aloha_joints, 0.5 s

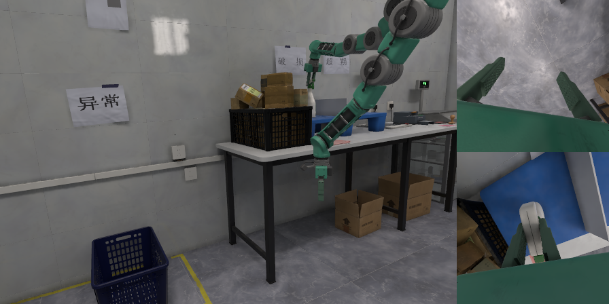R joints 56 54 26 24 31 -101 31, 423 -858 1140, 19 -28 -94, -83 -56 0, 24. L joints -42 29 -7 26 15 -57 57, 324 -54 607, 0 0 -100, 0 -100 0, 104. Torso joints 418. Base. Camera 300 1192 1047, 35 -92 -18, -94 -34 -5
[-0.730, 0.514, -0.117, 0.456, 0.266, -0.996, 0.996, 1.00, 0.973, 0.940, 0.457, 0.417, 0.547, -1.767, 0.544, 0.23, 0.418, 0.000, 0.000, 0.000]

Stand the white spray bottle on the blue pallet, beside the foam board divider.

[-0.730, 0.514, -0.117, 0.457, 0.266, -0.997, 0.996, 1.00, 0.974, 0.954, 0.447, 0.409, 0.547, -1.765, 0.543, 0.66, 0.418, 0.000, 0.000, 0.000]
